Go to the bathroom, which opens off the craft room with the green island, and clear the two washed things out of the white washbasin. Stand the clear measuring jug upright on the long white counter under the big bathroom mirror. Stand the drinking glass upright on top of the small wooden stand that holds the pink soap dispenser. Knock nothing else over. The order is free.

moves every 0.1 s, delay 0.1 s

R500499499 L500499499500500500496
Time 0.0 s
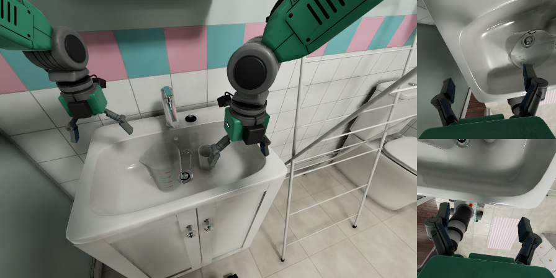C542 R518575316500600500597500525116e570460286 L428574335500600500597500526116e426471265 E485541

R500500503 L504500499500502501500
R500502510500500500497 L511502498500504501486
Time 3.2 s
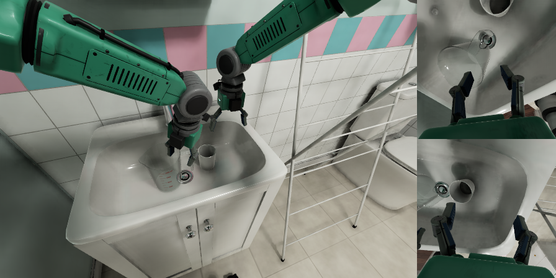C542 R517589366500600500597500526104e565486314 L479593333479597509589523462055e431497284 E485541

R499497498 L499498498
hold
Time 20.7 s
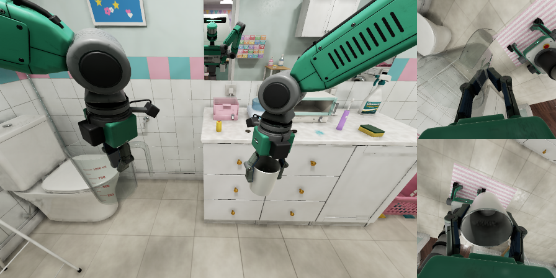C531 R536575329500600500599500514066e585469284 L451559321481597512585523452006e398479267 E492531

B550467467
B554465464
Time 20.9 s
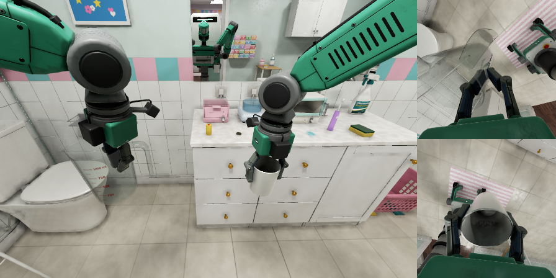C531 R536575329500600500599500514066e585469283 L451559320481597512585523452006e398479267 E492531

B557462462
B560460461
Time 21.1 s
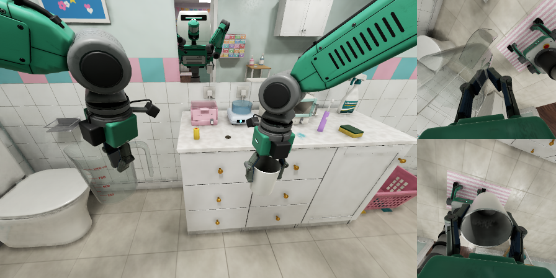C532 R536576328500600500599500514066e588469284 L451560320481597512585523452006e401478270 E492531

B560459459
B560459458
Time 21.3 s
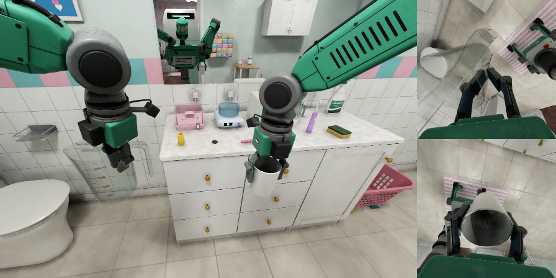C532 R536575328500600500599500514066e585469282 L451559320481597512585523452006e399478265 E492531

B561459459
B561459459
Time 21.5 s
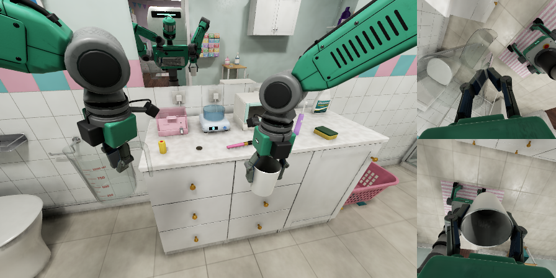C532 R535575328500600500599500514066e585469281 L451559320480597512585523452006e398478265 E492531

B560459460
B558461462
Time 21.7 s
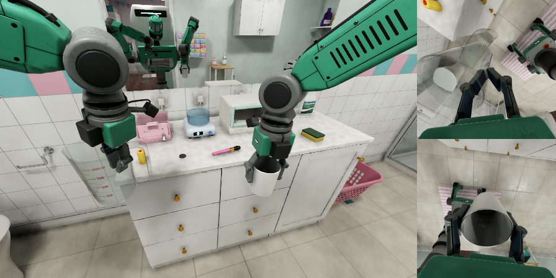C532 R535575327500600500599500514066e585469281 L451559319481597512585523452006e398478264 E492531

B556462462
B552464464
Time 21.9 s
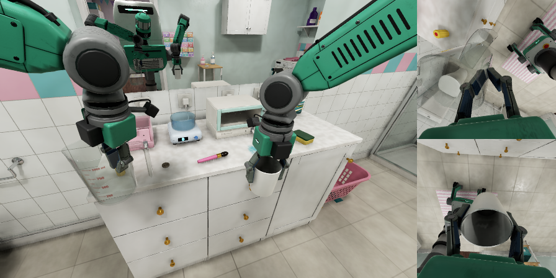C532 R536575327500600500599500514066e585468279 L451559319481597512585523452006e398478263 E492531

B548467467
B544471471
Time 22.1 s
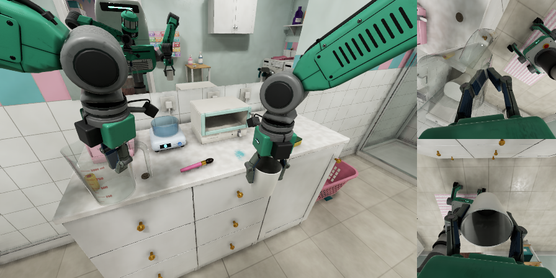C532 R535575326500600500599500514066e584468279 L450559318480597512584523452006e397477262 E492531

B539475474
B534478477
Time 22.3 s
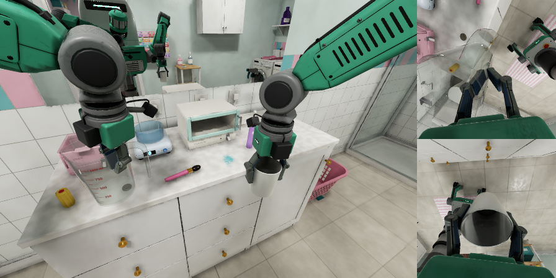C532 R535575326500600500599500514066e584468279 L450559318480597512585523452006e396477262 E492531

B528482481
B522486485
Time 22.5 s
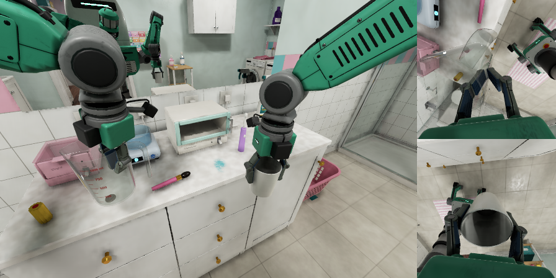C532 R535575326500600500599500514066e585468280 L450559318480597512585523452006e397477264 E492531

B516490490
B509494494
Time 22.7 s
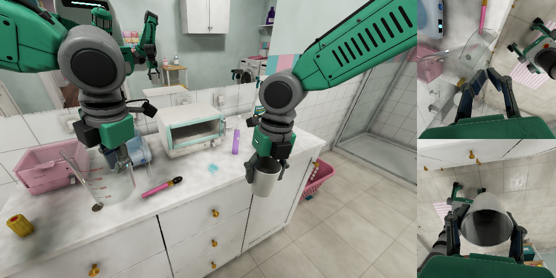C532 R535575326500600500599500514066e583468278 L450559318480597512584523452006e396477262 E492531

hold
hold
